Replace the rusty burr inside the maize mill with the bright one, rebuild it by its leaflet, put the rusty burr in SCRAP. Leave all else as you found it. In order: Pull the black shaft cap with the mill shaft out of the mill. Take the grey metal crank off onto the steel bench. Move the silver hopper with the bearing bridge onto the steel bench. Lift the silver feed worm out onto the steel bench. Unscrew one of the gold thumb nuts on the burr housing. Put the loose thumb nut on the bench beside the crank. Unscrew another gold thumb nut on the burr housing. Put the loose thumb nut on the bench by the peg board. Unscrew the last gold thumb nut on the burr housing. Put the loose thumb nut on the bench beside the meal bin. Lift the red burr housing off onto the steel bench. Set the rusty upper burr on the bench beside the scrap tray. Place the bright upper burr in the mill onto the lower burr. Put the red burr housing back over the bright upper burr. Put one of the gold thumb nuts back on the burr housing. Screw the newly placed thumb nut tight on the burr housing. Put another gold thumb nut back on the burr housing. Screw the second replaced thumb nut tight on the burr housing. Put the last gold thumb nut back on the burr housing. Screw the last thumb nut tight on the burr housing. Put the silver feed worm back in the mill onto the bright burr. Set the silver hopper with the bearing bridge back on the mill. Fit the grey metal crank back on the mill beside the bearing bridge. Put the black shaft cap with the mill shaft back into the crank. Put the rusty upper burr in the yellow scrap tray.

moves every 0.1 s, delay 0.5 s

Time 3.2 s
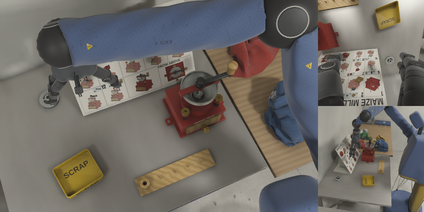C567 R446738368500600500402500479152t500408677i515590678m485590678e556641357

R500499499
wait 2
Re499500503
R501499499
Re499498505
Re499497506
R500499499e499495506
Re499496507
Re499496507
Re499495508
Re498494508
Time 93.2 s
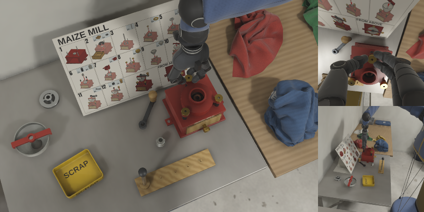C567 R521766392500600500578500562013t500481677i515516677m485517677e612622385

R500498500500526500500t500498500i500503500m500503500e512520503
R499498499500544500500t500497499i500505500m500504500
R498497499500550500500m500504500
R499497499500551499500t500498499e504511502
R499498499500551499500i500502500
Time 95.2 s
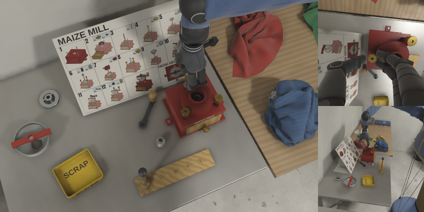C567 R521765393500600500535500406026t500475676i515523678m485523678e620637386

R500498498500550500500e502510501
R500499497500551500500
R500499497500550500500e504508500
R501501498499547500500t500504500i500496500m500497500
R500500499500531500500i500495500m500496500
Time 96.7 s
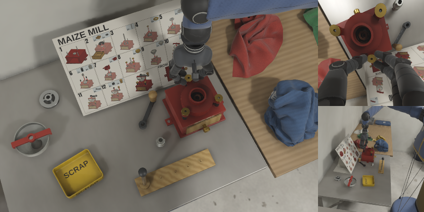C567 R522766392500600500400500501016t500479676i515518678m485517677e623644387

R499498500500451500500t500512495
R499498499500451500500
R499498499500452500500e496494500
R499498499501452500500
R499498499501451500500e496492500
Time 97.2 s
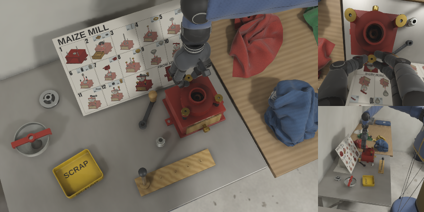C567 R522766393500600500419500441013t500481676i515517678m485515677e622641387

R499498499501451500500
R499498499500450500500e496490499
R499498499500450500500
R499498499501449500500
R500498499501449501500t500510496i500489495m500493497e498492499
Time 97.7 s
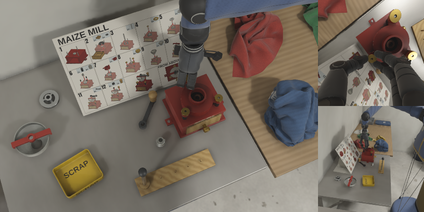C567 R521766393500600500494500400013t500481676i515518678m485516677e619637387

R500498499500449501500
R500498499500449500500
R500498499501450500500e496491499
R500498499501449500500
R500498499500449500500
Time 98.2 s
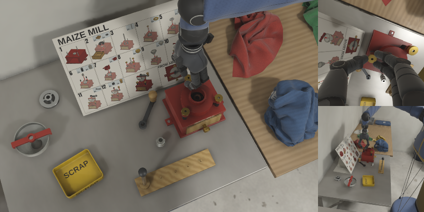C567 R521766392500600500576500435013t500481676i515518678m485516677e617632386

R500498499500449500500e497492499
R500498500500449501500
R500498500501449501500e496490498
R500498500501449501500
R500498500501449500500t500512496i500491498m500494499
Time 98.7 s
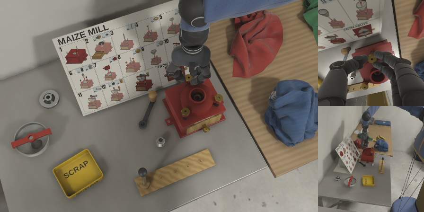C567 R521766392500600500599500514013t500481676i515517677m485516676e615627386

R500497500500459500500e495492498
R499498500500478500500
hold
hold
R499498500
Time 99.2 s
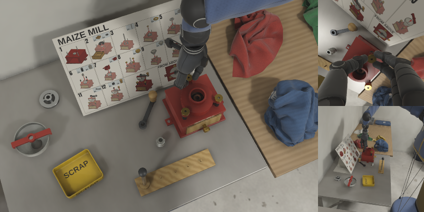C567 R521766392500600500548500588013t500481676i515517677m485515676e613622385

R499496500
R499494499e506508501
R499493499e509512502
R499493499e509512502
hold
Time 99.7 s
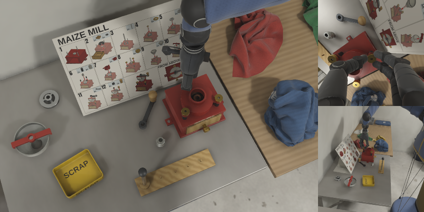C567 R521766392500600500521500598013t500480676i515517678m485515677e611619384

Rt500510496i500491496m500495497
Rt500507497i500493497m500497498
hold
hold
R500498499
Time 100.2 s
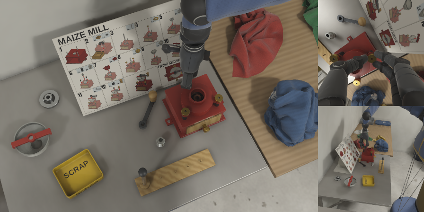C567 R521763392500600500522500598013t500481676i515517678m485515677e614622385

hold
R500498499
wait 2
R500488498
R498478498500501500500
R492477495500509500500i500492497m500495499
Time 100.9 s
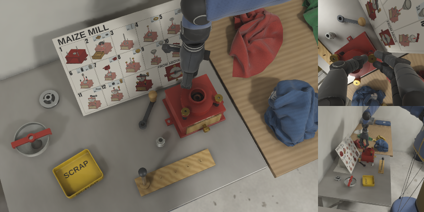C567 R521763392500600500522500598014t500481676i515518678m485516676e615622385

R484484490500519500500t500507498m500496499
R475491485500529499500
R469496482500537499500t500509497i500491497m500494498e472505506
R466500481500541500500t500511496i500490496e470507506
R467503481500542500500m500493497e470510506
R467505480500542500500
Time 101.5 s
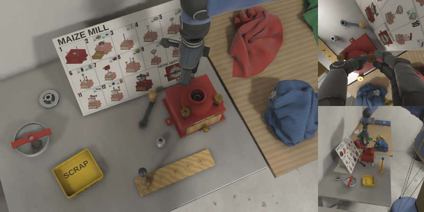C567 R519756391499600500530500595014t500481676i515518678m485516677e615619384

R466511479500543500500
R463516479500544500500
R463522479500544500500e461526506
R464525479500543500500e463528505
R464527478501544501500e462531503
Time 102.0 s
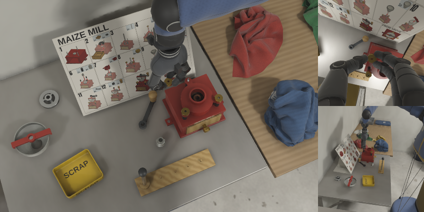C567 R503756382500600500584500554013t500481676i515517678m485515676e601621386

R464528479501545501500e464533502
R463529478500546500500e461536500
R463530478500546500500e461538498
R466529480501541500500e466537497
R476527485501531501500e477532497
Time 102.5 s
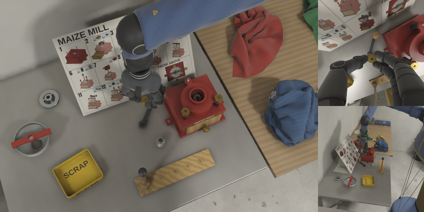C567 R482769371501600500595499470013t500481676i515517678m485515676e577636390

R486525491501519501500e486525498
R495527496e491523499
R499523498e496517499
R500517499500500501500
R499507499t500506498i500494498m500497499
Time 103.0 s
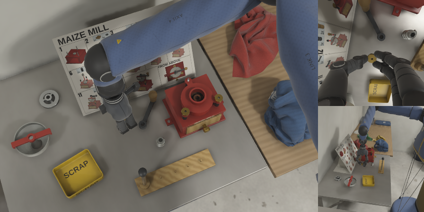C567 R466783362501600500553499415013t500481676i515517678m485515676e560651389

R500502499500500500500t500501500i500499500m500499500
Rt500499500i500501500m500501500
Rt500497500i500503500m500503500
Rt500497500i500504500m500504500
Rt500494499i500507499m500507500
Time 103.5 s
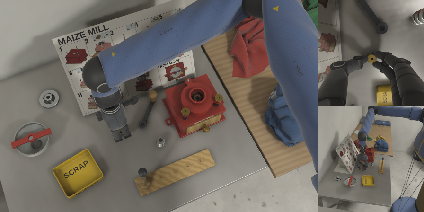C567 R463795361500600500543500410013t500481676i515517678m485515676e555661388

Rt500495500i500506500m500507501
hold
hold
Rm500502501
hold
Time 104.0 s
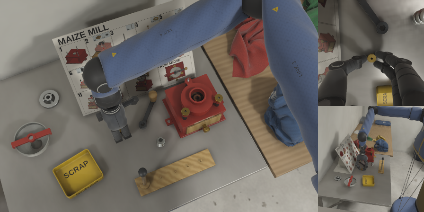C567 R463795361500600500543500410020t500477677i515521678m485519677e555661388

hold
hold
hold
R499499498
R499500498
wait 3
R500486499
R501473499500502500500
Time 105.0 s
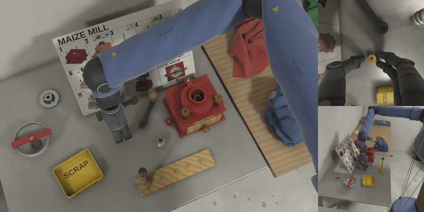C567 R463795361500600500543500410030t500473677i515526678m485526678e555661388

R508464499500512500500
R516464499500524500500
R524467500500536499500e530490506
R530471501500545499500e533491505
R531473501500549499500e536494505
R532474501499550499500e538496504
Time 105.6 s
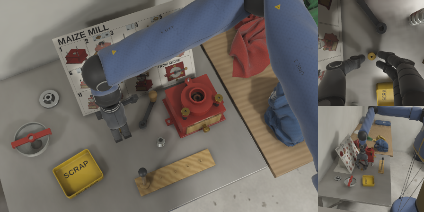C567 R464789361500600500540500408030t500473677i515526678m485526678e558657389

R531474500499549499500e537495503
R532475500499549499500e536496501
R532474500500549499500e539496501
R532475501500549499500e539495500
R532476501499549499500e537494498
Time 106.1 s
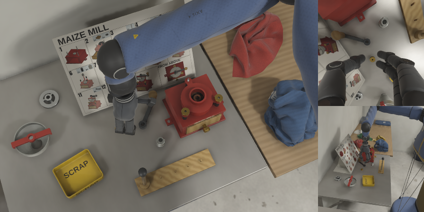C567 R478773361500600500468500405030t500473677i515526678m485526678e577652391

R532481501499550499500e536496497
R533486501499551499500e538500496
R533492500499551499500e537503495
R533496501500551499500e537501495
R531497501500547499500e531482493
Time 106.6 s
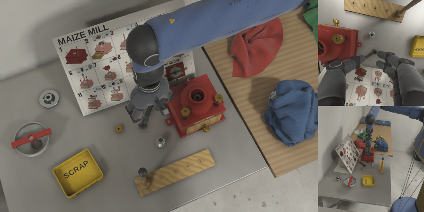C567 R494761362499600500409500458030t500473677i515526678m485526678e593649391

R525497500500540499500e521463492
R514498499500524499500e513472495
Re506490498
R500499499499501500500
R500500499
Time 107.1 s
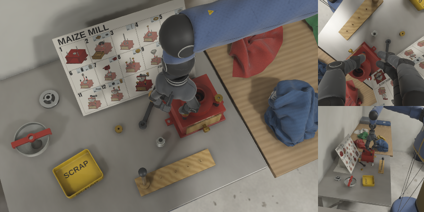C567 R511755363499600500412500547030t500473677i515526678m485526678e612648389

hold
hold
hold
hold
hold
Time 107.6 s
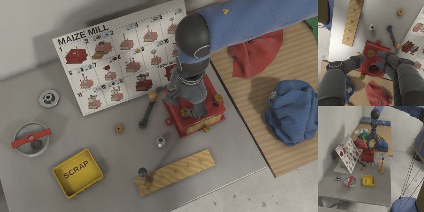C567 R518755364500600500436500577030t500473677i515526678m485526678e617638387

R500506498501502500500e499497500
R501514498501505500500e496494500
R500518498500505500500e494498500
R500518498500503500500
R500516498500501500500
R500513498
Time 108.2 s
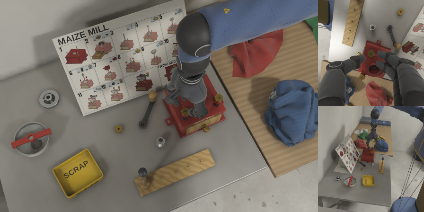C567 R518755364500600499436500577030t500473677i515526678m485526678e618638387

R500507499
hold
hold
Rt500504500i500496500m500496500
Rt500505500i500495500m500495500
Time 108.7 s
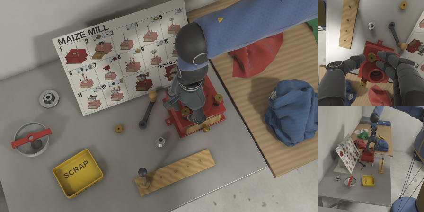C567 R519765363500600500441500580030t500473677i515526678m485526678e615638388

Ri500495500m500495500
Rt500505500i500495500m500495500
Rt500505500i500495500m500495500
Rt500503499i500498499m500498499
Rt500507497i500496498m500495498
Rt500511495i500492497m500492497
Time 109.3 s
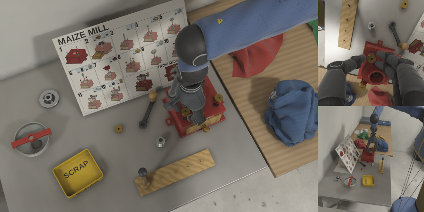C567 R519766363500600500441500580025t500476677i515524678m485523678e615640388

Rt500512495i500492497m500491497
Rt500512495i500491497m500491497
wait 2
R499498499500481500500
R500498499500461500500e501497500
R500498499500452500500
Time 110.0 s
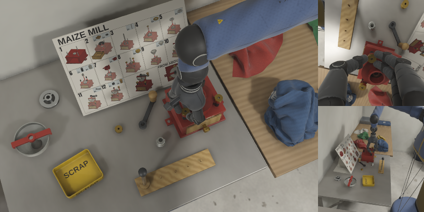C567 R519766363500600500441500580014t500481676i515517677m485517677e615640388

R499498499501452500500e501494500
R499498500501452501500
R499498500500452500500e500494499
R499498500500452500500
R499498500500451500500e499493499
R499498499500451500500
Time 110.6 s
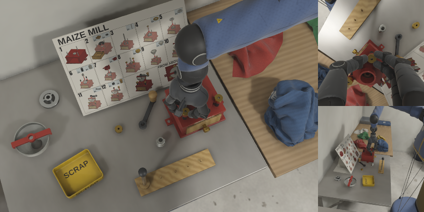C567 R519766364500600499408500539014t500481676i515517677m485517677e614638388

R499498499500449500500e497492499
R498498499500450500500
R498498499501449501500
R499498499501450501500e499495499
R499498499500450500500
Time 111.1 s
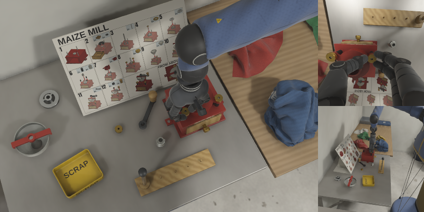C567 R519766364500600499412500453014t500481676i515517677m485517677e613635388

R498498499500450500500
R498498498500450500500e498494499
R499498498501450501500
R499498498501450500500e497492499
R499498498500450500500
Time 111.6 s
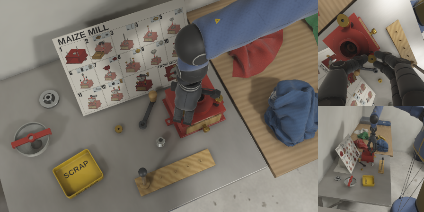C567 R518766364500600500493500400014t500481676i515517677m485517677e610630387

R499498498500450500500e498494499
R499498498500450501500
R499498498500450501500e500495499
R500498498500449500500
R500498498501450500500e499493499
